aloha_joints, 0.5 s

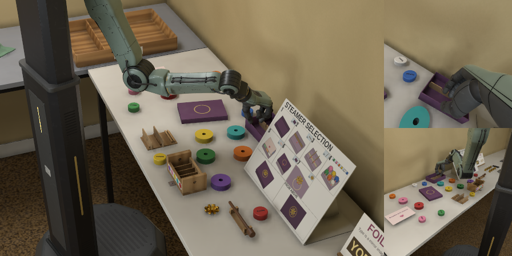R joints 54 17 85 32 -75 -40, 515 -384 88, 10 12 -99, 97 -23 7, 20, tips 19 37 149, 30 76 150, 8 76 150, -13 48 80. Torso joints 736. Base. Camera -874 -1869 1390, 49 67 -55, 80 -59 0
[0.948, 0.293, 1.480, 0.565, -1.306, -0.693, 0.17, 0.019, 0.037, 0.149, 0.030, 0.076, 0.150, 0.008, 0.076, 0.150, -0.013, 0.048, 0.080, 0.736, 0.000, 0.000, 0.000]

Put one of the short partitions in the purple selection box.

[1.140, 0.099, 1.703, 0.713, -1.546, -0.713, 0.17, 0.020, 0.037, 0.149, 0.030, 0.076, 0.150, 0.008, 0.076, 0.150, -0.013, 0.048, 0.080, 0.736, 0.000, 0.000, 0.000]
